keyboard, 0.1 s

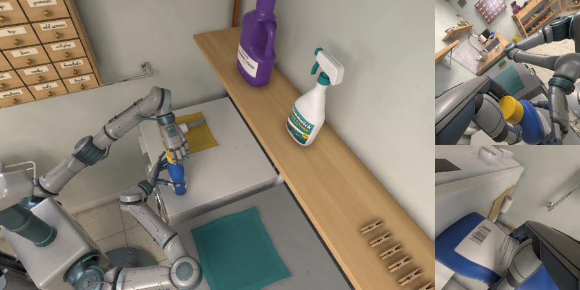R -132 944 555, 95 15 29, -29 0 96, 93, tips 15 -17 120, 21 93 122, 4 93 124, -12 98 120, -32 123 77. L -132 802 545, 0 100 -1, -49 1 87, 62, tips 15 -9 122, 21 -86 123, 4 -85 123, -13 -86 119, -28 -89 104. Camera 1056, 4 80 60, 100 -5 0

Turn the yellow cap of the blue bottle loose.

R> x13 L> x6 index 0 2 0 middle 0 2 0 ring 0 3 0
